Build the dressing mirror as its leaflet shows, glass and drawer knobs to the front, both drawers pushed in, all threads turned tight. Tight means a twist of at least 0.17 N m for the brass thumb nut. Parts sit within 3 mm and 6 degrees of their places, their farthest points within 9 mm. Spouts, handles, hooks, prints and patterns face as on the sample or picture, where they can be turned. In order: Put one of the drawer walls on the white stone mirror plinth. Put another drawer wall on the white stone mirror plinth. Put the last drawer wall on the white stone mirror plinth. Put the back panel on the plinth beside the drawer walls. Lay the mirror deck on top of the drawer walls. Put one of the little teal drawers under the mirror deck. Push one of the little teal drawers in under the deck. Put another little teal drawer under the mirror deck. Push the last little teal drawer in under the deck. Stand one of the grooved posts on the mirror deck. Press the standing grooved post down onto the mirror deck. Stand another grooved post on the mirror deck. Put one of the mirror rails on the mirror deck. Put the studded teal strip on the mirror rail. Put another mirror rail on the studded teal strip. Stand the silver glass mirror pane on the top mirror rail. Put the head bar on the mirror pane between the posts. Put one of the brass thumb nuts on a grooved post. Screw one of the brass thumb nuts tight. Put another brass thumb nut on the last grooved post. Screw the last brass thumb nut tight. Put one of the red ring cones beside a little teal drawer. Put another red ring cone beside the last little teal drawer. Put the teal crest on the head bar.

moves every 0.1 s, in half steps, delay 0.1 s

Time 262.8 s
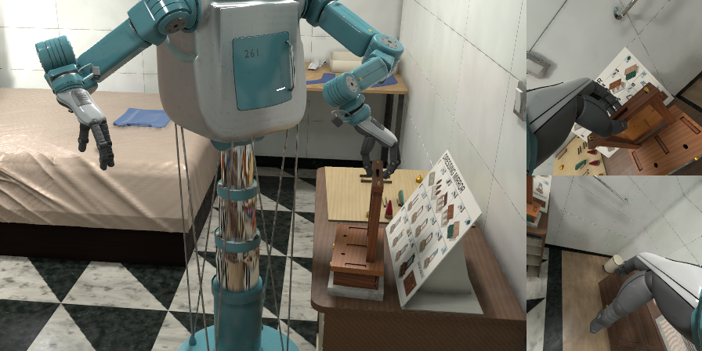C523 R413615541500600501565501424096t515488623i521606624m504606625e382595621 L573641585500600500402500520022t516472625i524436625m506436626e584583654

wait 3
Lt500495499i500503499m500503499
Lt500501500i500501500m500501500
Li500499500m500499500
L498500500t500501500i500498500m500498500
L498486500t500502500i500497500m500497500
L500468500t500503500i500497500m500497500
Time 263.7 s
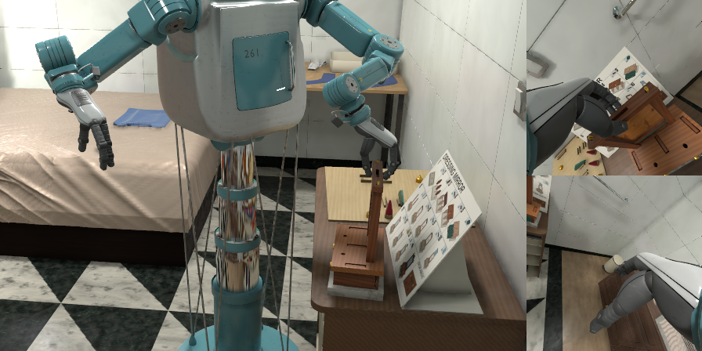C523 R413615541500600501565501424096t515488623i521606624m504606625e382595621 L573641586500600500402499520025t516474625i524434625m506434626e584583654

L504454507500502500500t500508500i500492500m500491500e519474502
L506448519500504500500t500512500i500488500m500487499
L512460545500504500500t500509500
L518482572i500494500
